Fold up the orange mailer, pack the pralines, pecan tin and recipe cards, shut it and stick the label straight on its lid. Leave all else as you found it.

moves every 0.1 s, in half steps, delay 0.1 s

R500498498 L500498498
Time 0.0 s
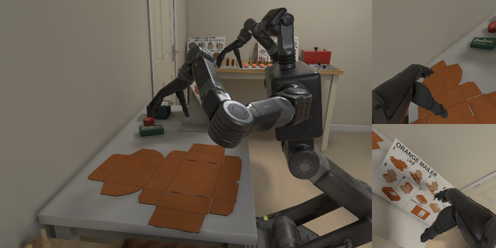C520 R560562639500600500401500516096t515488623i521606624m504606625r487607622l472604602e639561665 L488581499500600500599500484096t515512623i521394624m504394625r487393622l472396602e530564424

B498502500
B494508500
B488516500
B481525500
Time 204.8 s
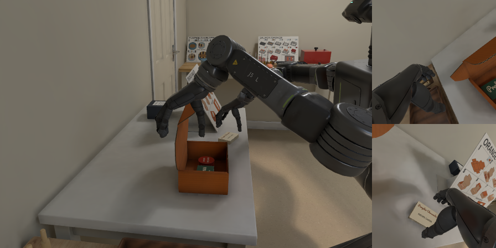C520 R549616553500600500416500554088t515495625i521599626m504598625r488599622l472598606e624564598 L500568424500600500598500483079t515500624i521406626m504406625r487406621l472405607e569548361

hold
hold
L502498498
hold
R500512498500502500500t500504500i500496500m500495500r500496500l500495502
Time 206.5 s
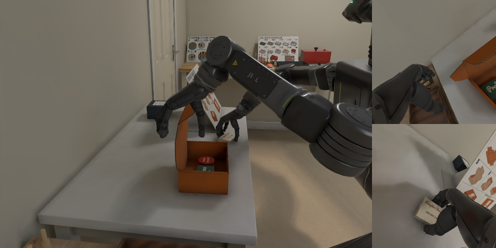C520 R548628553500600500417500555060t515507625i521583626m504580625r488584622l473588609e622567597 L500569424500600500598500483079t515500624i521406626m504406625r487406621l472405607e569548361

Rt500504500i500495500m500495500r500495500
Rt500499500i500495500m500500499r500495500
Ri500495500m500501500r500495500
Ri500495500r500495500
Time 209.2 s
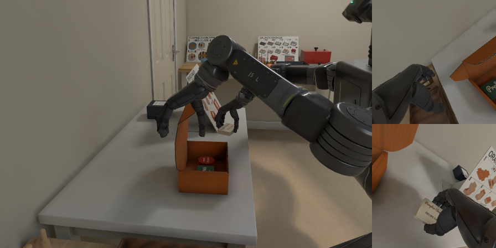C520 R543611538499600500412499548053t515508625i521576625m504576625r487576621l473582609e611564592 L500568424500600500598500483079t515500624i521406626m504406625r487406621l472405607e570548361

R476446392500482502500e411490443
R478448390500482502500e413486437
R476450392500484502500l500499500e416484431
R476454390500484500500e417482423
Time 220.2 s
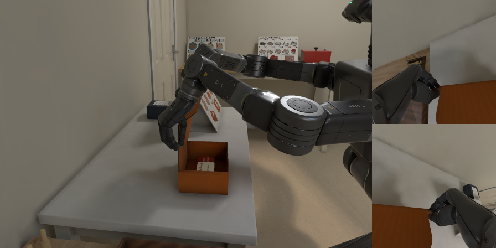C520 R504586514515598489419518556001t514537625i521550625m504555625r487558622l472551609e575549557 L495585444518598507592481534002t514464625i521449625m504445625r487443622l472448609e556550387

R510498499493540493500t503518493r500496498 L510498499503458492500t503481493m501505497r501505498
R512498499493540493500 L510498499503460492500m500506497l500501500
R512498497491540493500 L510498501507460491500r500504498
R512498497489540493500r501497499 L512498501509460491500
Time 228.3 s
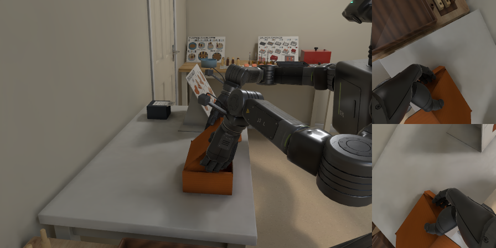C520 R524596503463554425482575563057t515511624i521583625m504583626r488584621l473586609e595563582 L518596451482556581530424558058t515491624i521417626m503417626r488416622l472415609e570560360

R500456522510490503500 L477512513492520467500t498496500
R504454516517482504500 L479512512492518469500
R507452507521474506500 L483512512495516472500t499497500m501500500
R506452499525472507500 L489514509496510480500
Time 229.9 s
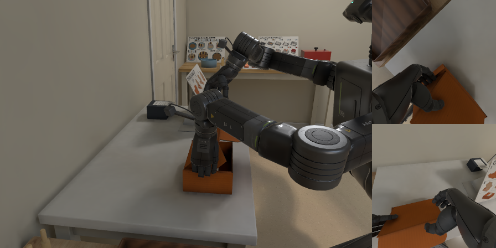C520 R527571491491590456426524563057t515511624i521583625m504583626r488584621l473586609e582540565 L513603453511562578517422560055t516491624i521421625m504421624r488419621l472415609e563560371

R507496453525472509500 Li500492500m500490502
R507502453525470509500 Li500491500m500489502r500495500
R507506455527470509500
R509512457527470509500 Li500491500m500488502
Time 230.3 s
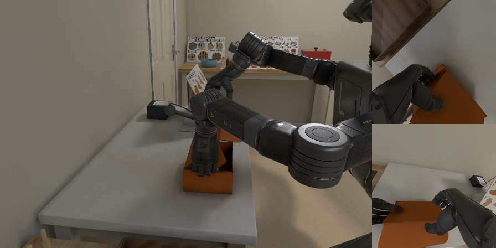C520 R528571483493595471414509550057t515511624i521583625m504583626r488584621l473586609e577537557 L513603453511562578517422560055t516490624i521419625m504420624r488417621l472415609e563560371

R509518459527470511500e485484459 Li500491500
R510524463527470511500e488488467 Lt497494500m500488503
R509530469527470511500e488494467 Li500490501m500487503
R509536475525472509500e489502471 Lr500496501
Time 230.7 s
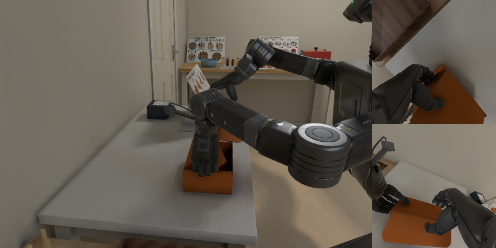C520 R530575476491599488406495532057t515511624i521583625m504583626r488584621l473586609e575535550 L513603453511562578518422560055t516489625i521419625m504420625r488416621l472415609e563560371

R510540481525472509500e492502479 Li500490500m500486502
R509532489521476508500 Lt497495499
Lt497496499
Li501489499m500486501
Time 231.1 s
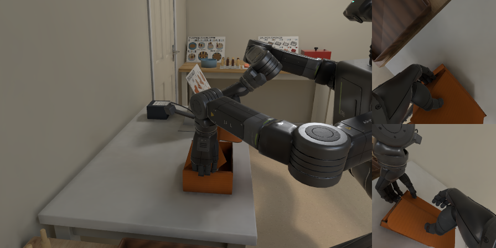C520 R531582473486599502402486514057t515511624i521583625m504583626r488584621l473586609e574535547 L513602453511562578518422560054t515488624i521418626m504419625r488416622l472415609e563560372

R500498500 Lt497497499m500485501r500498500
hold
R500502500t500503500i500497500m500497499r500497500l500497500 Lm501485502
R502518504500500502500t500508500i500492500m500491499r500492500l500492500 Lt497498500m501484502
R505536508500502504500t500504500i500498500m500498500r500494500l500494500
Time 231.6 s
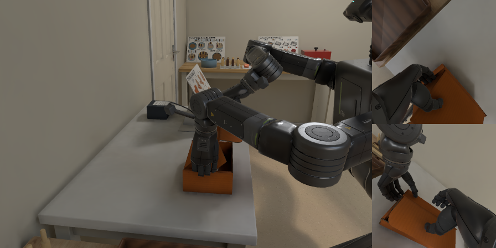C520 R531583473486599502402486514052t515513625i521580625m504580625r488581621l473582609e573536547 L513602453511562578518422560054t515488624i521418625m504419625r488416622l472415609e562560372

R503548508501502508500t501518497i500491499m500495499r500494500l500495500 Lr499499500
R499550506501502510500t503533491i500483497m500492498r500495500l500496500 Lt497499500m500483501
R496546502503500512500t504544484i500476495m500487497l500496500 Lt498500500i501489500m500483501
R494536503504500514500t503535486m500489497r500496500l500495500
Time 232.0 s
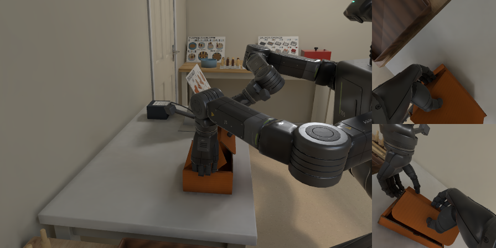C520 R532591474480598503403480515022t516533621i521568624m504570623r488574622l473576609e572541547 L513602453511562578518422560054t512487624i521417625m504419625r487415622l472415609e563560372

R496530502504500516500t502521493m500491499r500493500l500493500e495510492 Lt502502501m500482501
R494524503502500518500t501511497i499491498m500494500r500493500l500493500e497504492 Lr500501500
R492520503504500520500t500504500i500496500m500498501e495508492 Lt503502500
R492516503502500520500t499497501i500502501m500502501e495512492 Li500490500m499482501r501502500
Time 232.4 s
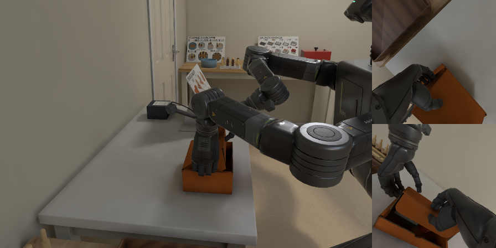C520 R531594474468595505406467514017t516533622i521564624m504566624r488566621l473568609e572542546 L513602453511562578518422560056t514489625i522417625m505418625r487415622l472415609e563560371

R494518503502500518500t499496501i500504501m500503501e495512491
R498514500502500516500t501495501i500505501
R502518500504502516500t501494501i500505501m500503501r500506500l500506500 Li499490499m498482500
R506522499504500516500t502494501i500504501m500503501r500507500l500507500
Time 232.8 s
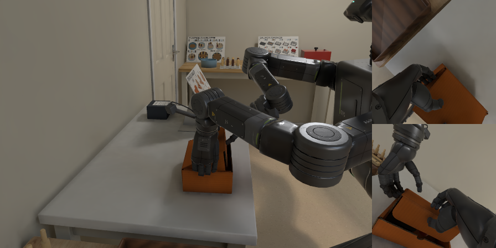C520 R532597474458590506411457513031t514524624i521569625m504569625r488567622l473569609e571543544 L513602453511562578518422560057t515489624i521417626m504418625r488417622l472415609e563560371

R504522502502500514500
hold
Ri500501500 Lm499481501
R496502500t502503500
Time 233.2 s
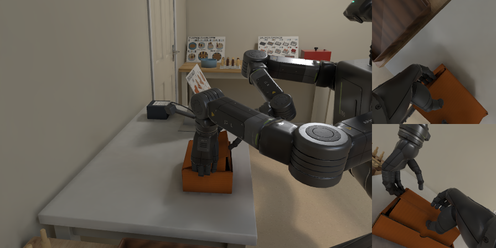C520 R532599474452588507413452513039t514518624i521572626m504572625r488573621l473575609e570546543 L513602454511562578518422560057t515489624i521417625m504418625r488417622l472415609e563560371

R498500500t503504500 L498500500500500500500
Rt503505500
Rt503505500 Li500491500
Rt502505500 Li501497500m500486500
Rt502506500 L502508498i501498500m501487500
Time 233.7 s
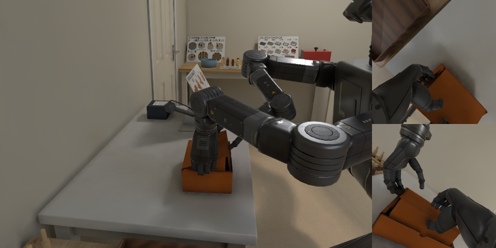C520 R533599474452588507413452513038t515519625i521572625m504572625r488573621l473575609e570546542 L513601454511562578519422560062t515489624i520412625m503412626r488417622l472415609e562560372

R498502500 L502514498i501499500m501489500
R500508500501500506500t502506500 L504526496500498498500i501500500
R500512500501500508500 L506536495500496498500i500501500m500491501
R500510500 L506534497i500500501m500490501
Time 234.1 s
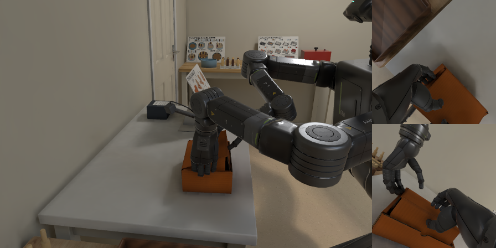C520 R533600474450586507414450512035t515521625i521572625m504572625r488573621l473575609e570546542 L512603453510562578518422560057t515489624i522418625m504417625r488417622l472415609e563560371

Rt503505499 Lm500488502
L507524505m500485502
Li499491500m500484502
Rm500501500 Li499489500m499482502
R494500503498500498500t503497500i500506500m500506500r500506500l500506500 L506514501i499488500
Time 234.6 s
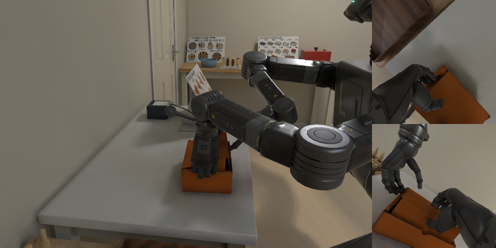C520 R533601474450586508415449512035t514522624i521572625m504572626r488573621l473575609e570547541 L512604452509562578518422560052t515489624i522423625m504420624r488417622l472415609e563561371

R492498505497498492500t504490500i500512500m500512500r500512500l500511500 L505504493i499487500m499481502
R496502504498498486500t504485500i500513500m500513500r500513500l500511500 L503490475i499486500m499480502
R506506501498498482500t502485500i500509500r500509500 L499478454i499487500
R516512498498500480500t499491500 L495464436i500495499m500507499
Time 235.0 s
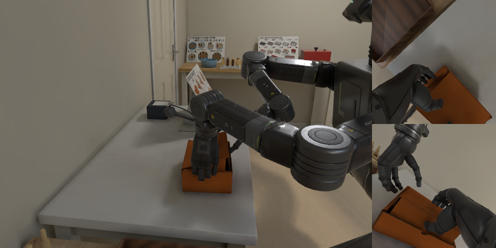C520 R533602474457590506411456512061t518509624i521585626m504585626r488586622l473587609e570547544 L512602448511562577517422560069t515489624i520410626m504401627r488417622l472415609e564560368

R522516498496500480500t497498500m500502500l500501500 L496458430i500505500m500514499
R520522500498500480500l500502500e501506506 L498468450i501508500m500514499
R516524500498500480500e501506506 L497482476
R512526501498500480500e501508506
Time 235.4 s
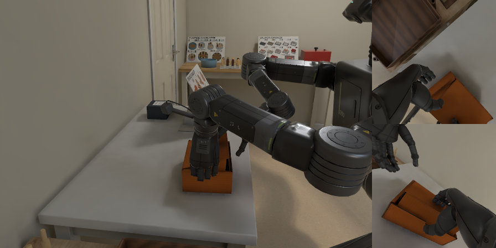C520 R537605473469595504406468512066t515506624i521587626m504588625r488587622l473589609e570548545 L511596438510562578517422560058t515489624i521416625m504416625r488417622l472415609e568558363

R512526501496500480500
R512524501496500484500m500498500
R512522501499500490500
R508514501m500497500
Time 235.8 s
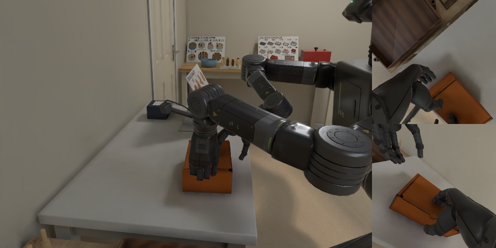C520 R539610473478598503403478513066t515507624i521586626m504589625r488587622l473589609e571550546 L511596438510562578517422560058t515489624i521417625m504416625r488417622l472415609e568558363

Rm500496500
hold
R502502502m500495500
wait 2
Rm499495499
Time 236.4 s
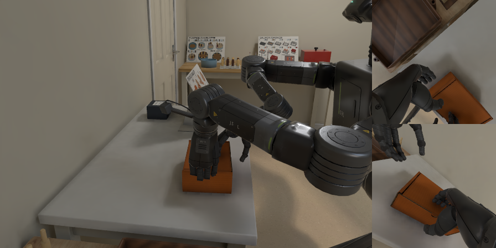C520 R539611473479598503403478513066t515507624i521586626m504588625r488587622l473589609e571551546 L511596438510562578517422560058t515489624i521417625m504416625r488417622l472415609e568558363

Rm499495499 L504498502
Rm500495500 L504498504
Rm500496500
hold
hold
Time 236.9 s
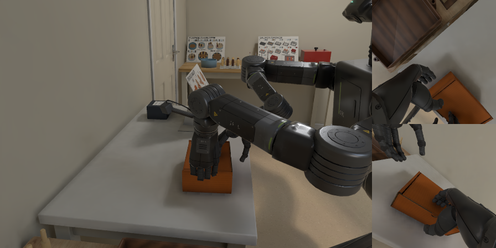C520 R539611473479598503403479513065t515507624i521586626m504586625r488587622l473589609e570551546 L511596438510562578517422560058t515489624i521417625m504416625r488417622l472415609e568558363

R502480502t500501500m500496500r500499500 Lt500499500i500501500m500501500r500501500l500502500
R502458502500498498500t500507500i500494500m501493501r500493500l500494500 Lt500494500i500507500m500507500r500507500l500507500
R502446500500488498500t500512500i500489500m501489501r500488500l500489500e508466519 Lt500488500i500512500m500512500r500512500l500512500
R502452498502478496500t500512500i500489500m500488500r500488500l500489500e513464525 Lt500489500i500512500m500512500r500511500l500505500e500494500
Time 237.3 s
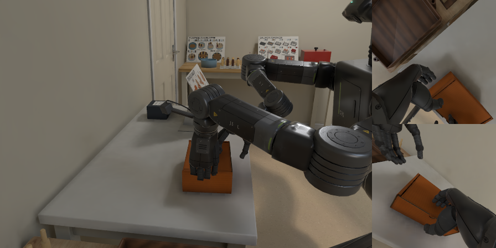C520 R539605473480598503403480510053t515512625i521581626m504579626r488581622l473583610e571548547 L511596438510562578517422560047t515484624i521423625m504422626r488423622l472422609e568558363

R502464496501470494500t500511500i500488500m500488500r500488500l499490500e515470530 Lt500490499i500505499m500502499r500505500l500504500
R500470496501466492500t500510500i500487500m500487500r500488500l500489500 Lt500501500i500501500m500502500r500501500l500502500
R502478496503464490500t500510500i500487500m500489500r500488500l500490500 Lt500499500i500501500m500502500r500501500l500503500
R499478494503462490500t500510500i500494500m500494500r500495500l500489500 Lt501489498i499508499m501506499
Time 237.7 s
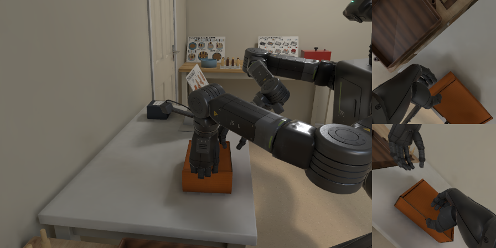C520 R539600472485599500402485489024t515525625i521566626m504563626r488566622l473569610e574543553 L511596438510562578517422560035t515478624i521428625m504428625r488428622l472426609e568557362

R501480494503462492500t500509500i500494500m500496500r500495500l500495500 Lt500500501i500501500m500502500l500501500
R501480494501462492500t500509497i500493498m500496499r500497500l500496500 Lt500494499i500503499m500502499
R502478496501462492500t500501500i500497500m500499500 Lt499505501i500497501m500499501
R499478494503462490500t500505499i500496499m500498499
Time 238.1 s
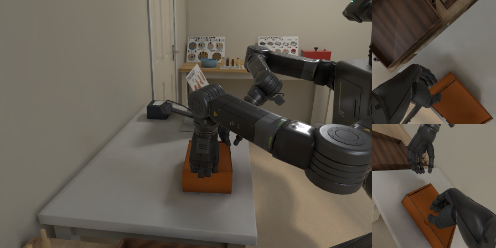C520 R539596470491600499407491464008t516535623i521558625m504558625r488561622l473563610e577541558 L511596438510562578517422560026t516473624i521432625m504431625r488430622l472427609e568557362

R500480496503462490500t501514496i500493498m500497498e512482515
R501480494503464490500t500499500i500501500m500501500e509484513
R501478494501464492500t499496501
R501480494501466492500
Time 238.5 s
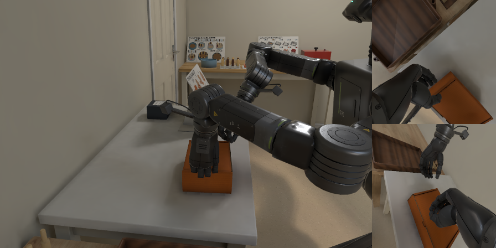C520 R539593469498600500418498443006t515537623i521558625m504559625r488560622l473562610e579538560 L511596438510562578517422560031t515476624i521430626m504430626r488430622l472427609e568557362

R502486496502476496500
R502494500
hold
hold
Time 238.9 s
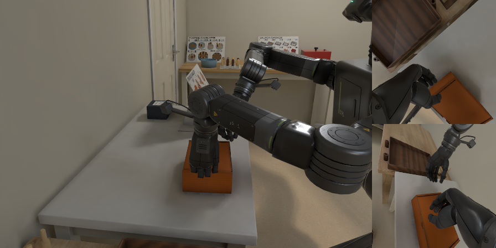C520 R539591468500600500425500434010t515535624i521560625m504560625r488560622l473562610e579538561 L511596438510562578517422560031t515476624i521430626m504430626r488430622l472427609e568557362

hold
L500498502502500502500
L494498503505500506500
L485500506507498509500
L473500509510496515500
L463500510514494521500
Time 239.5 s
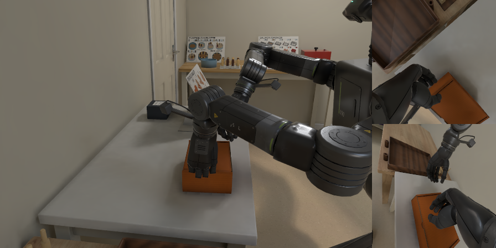C520 R539591468500600500425500434010t515535624i521560625m504560625r488560622l473562610e579538561 L508597439506559581520420557031t515476624i521430626m504430626r488430622l472427609e568559362

L455500509517492526500e507532493
L446496506522490532500e509536491
L438492503524490538500e513542489
L433484497525488544500e517540486
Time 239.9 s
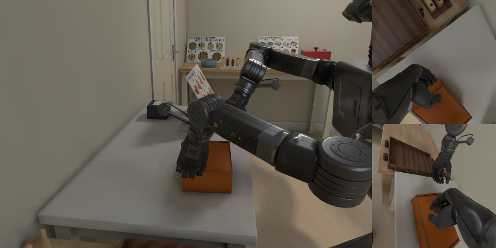C520 R539591468500600500425500434010t515535624i521560625m504560625r488560622l473562610e579539561 L497596441491547588533418547031t515476624i521430626m504430626r488430622l472427609e570565360

L431478492526488549500e521544486
L432470483526486555500e523544485
L432462471525486560500e528546483
L441454460523486562500e530546483
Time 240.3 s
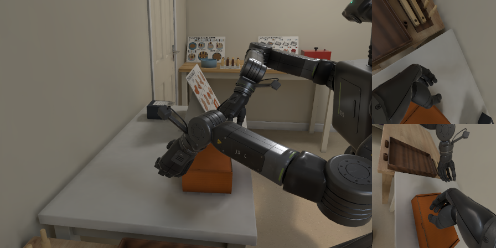C520 R539591468500600500425500434010t515535624i521560625m504560625r488560622l473562610e579539561 L483590438472525593557427537031t515476624i521430626m504430626r488430622l472427609e574573357

L450446451521486566500e534546482
L463440442518488570500e538546480
L479436434514488573500e540544479
L494434428506490576500e542542479
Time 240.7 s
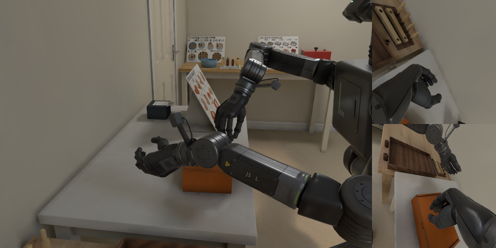C520 R539591468500600500425500434010t515535624i521560625m504560625r488560622l473562610e579539561 L474579427459498591581454535031t515476624i521430626m504430626r488430622l472427609e581581354

L510434426499490579500e544538481
L526438427487492582500
L541448431475494585500
L552460440459494585500e542522481
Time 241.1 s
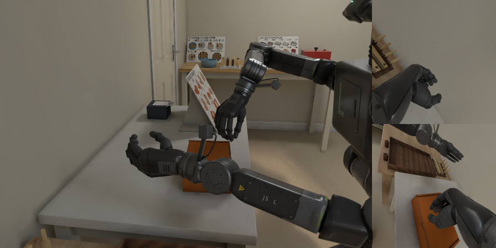C520 R539591468500600500425500434010t515535624i521560625m504560625r488560622l473562610e579538561 L478567413461483590591503540031t515476624i521430626m504430626r488430622l472427609e589586349

L559478451443494587500e538518482
L562498463431494584500e534512482
L559520473424494577500e528504483
L554534480425496569500e525498485
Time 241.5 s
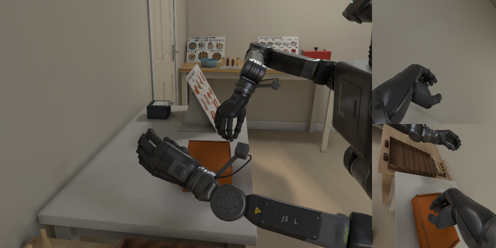C520 R539591468500600500425500434010t515535624i521560625m504560625r488560622l473562610e579539561 L488567405462501593571564529031t515476624i521430626m504430626r488430622l472427609e596589345

L547544485426498561500e519496488
L541552485432500554500e515494490
L535552486439502545500e511494491
L531550487446504538500e509496493
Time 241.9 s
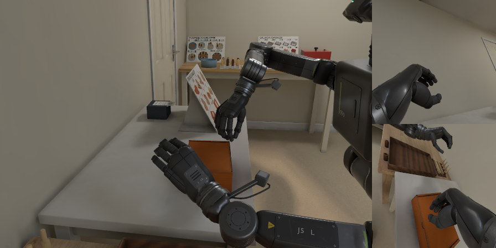C520 R539591468500600500425500434010t515535624i521560625m504560625r488560622l473562610e579538561 L496578401456526586542591493031t515476624i521430626m504430626r488430622l472427609e600588343

L525544487453504531500e507496493
L521538490462506524500e506496495
L517528490472504517500e504496496
L511518495481504510500
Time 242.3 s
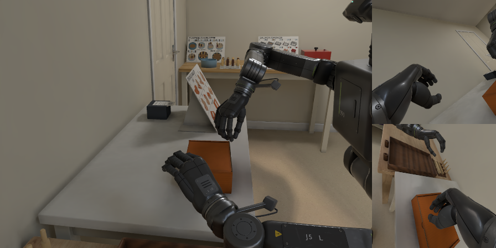C520 R539591468500600500425500434010t515535624i521560625m504560625r488560622l473562610e579539561 L500586398453540578525592468031t515476624i521430626m504430626r488430622l472427609e602587342

L508506497
hold
hold
hold
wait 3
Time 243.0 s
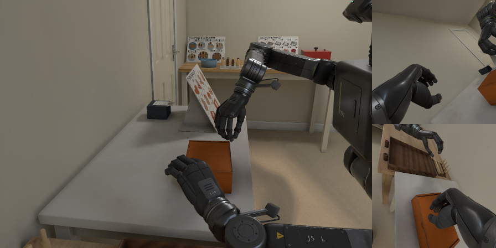C520 R539591468500600500425500434010t515535624i521560625m504560625r488560622l473562610e579539561 L500588398453542577523591464031t515476624i521430626m504430626r488430622l472427609e602587342

hold
L502496502 B501498499
B503493496
B505485492
B508477488
B511469484
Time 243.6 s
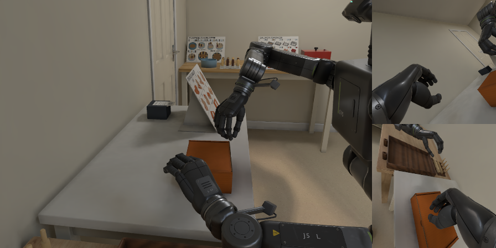C520 R539591473500600501424500435010t515535624i521560625m504560625r488560622l473562610e580539568 L498588403454542578522591464031t515476624i521430626m504430626r488430622l472427609e598587348

B514462480
B516454476
B518448473
B520443470
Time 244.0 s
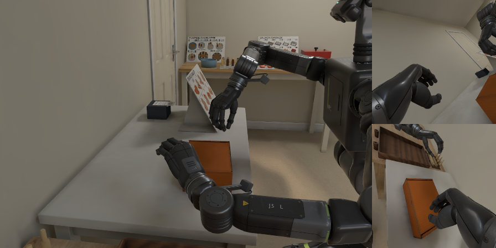C520 R536591498500600501420500440010t515535624i521560625m504560625r488560622l473562610e583539591 L491588430459542581520591463031t515476624i521430626m504430626r488430622l472427609e587587370

L503496504 B521439467
B522435465
B523431464
B523430463
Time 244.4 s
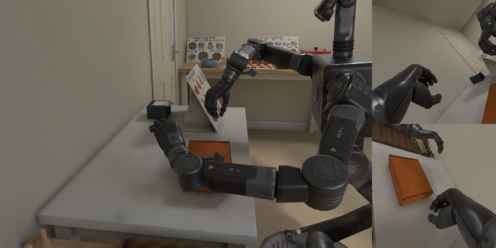C520 R534591535500600501415500448010t515535624i521560625m504560625r488560622l473562610e590539625 L484588472466542584516591461031t515476624i521430626m504430626r488430622l472427609e572587405

B523430463
B524430463
B524431464
B523431463
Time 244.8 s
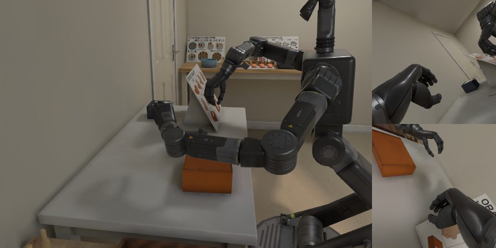C520 R537591577500600500410500457010t515535624i521560625m504560625r488560622l473562610e602539660 L480587520476542587512591460031t515476624i521430626m504430626r488430622l472427609e561587443

B521436466
B520440468
B520444470
B518450473
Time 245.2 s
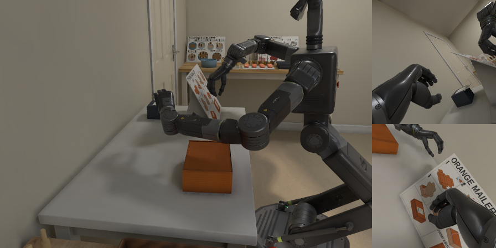C520 R543591615500600500406500466010t515535624i521560625m504560625r488560622l473562610e615539690 L481587564484542589508591459031t515476624i521430626m504430626r488430622l472427609e554587478

B516456477
B513463481
B510470484
R502496496500500500500 B507478488
